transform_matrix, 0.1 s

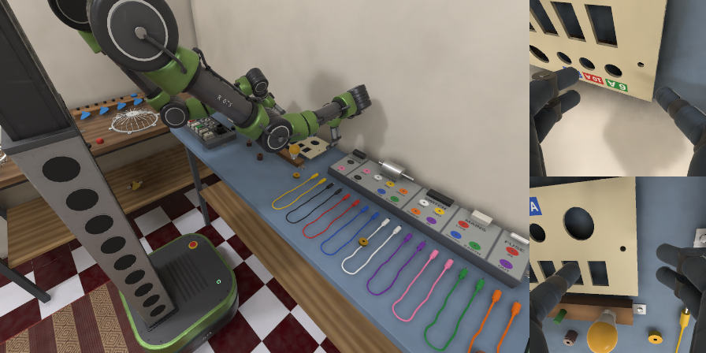R 700 -199 877, 1 18 -98, 0 -98 -18, 69, tips 0 -44 146, 12 42 147, -12 43 147. L 689 37 869, 45 -42 -79, 22 91 -37, 69, tips 0 44 145, 12 -42 147, -12 -42 147. Base. Camera -29 -709 1413, 48 58 -65, 77 -64 0
right matrix: 1.000 0.002 0.010 0.700 0.001 -0.984 0.181 -0.199 0.010 -0.181 -0.984 0.877; gripper: 0.069; thumb: 0.000 -0.044 0.146; index: 0.012 0.042 0.147; middle: -0.012 0.043 0.147
left matrix: -0.867 0.215 0.449 0.689 0.006 0.906 -0.424 0.037 -0.498 -0.365 -0.787 0.869; gripper: 0.069; thumb: 0.000 0.044 0.145; index: 0.012 -0.042 0.147; middle: -0.012 -0.042 0.147
base: 0.000 0.000 0.000

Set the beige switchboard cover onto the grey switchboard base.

right matrix: 1.000 0.000 0.012 0.701 -0.002 -0.984 0.179 -0.200 0.011 -0.179 -0.984 0.875; thumb: 0.000 -0.045 0.145; index: 0.012 0.043 0.147; middle: -0.012 0.044 0.147
left matrix: -0.869 0.213 0.447 0.689 0.004 0.906 -0.424 0.037 -0.495 -0.367 -0.787 0.869; gripper: 0.070; thumb: 0.000 0.045 0.145; index: 0.012 -0.043 0.147; middle: -0.012 -0.043 0.147
